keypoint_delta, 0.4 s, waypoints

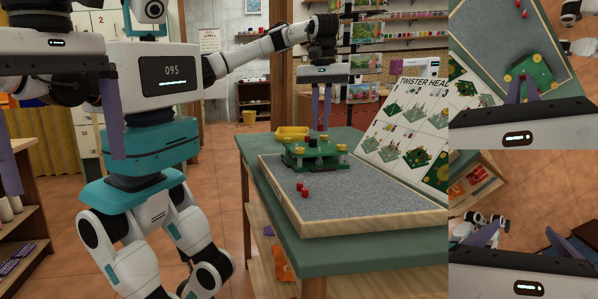R -208 114 361, 0 100 0, -57 0 -82, 128. L 260 175 792, 0 100 1, -92 0 38, 14. Base. Camera 333, -2 28 96, 100 6 0

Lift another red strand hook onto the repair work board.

R500500500500500500500501500 L422511410513501493487501504 B500500500
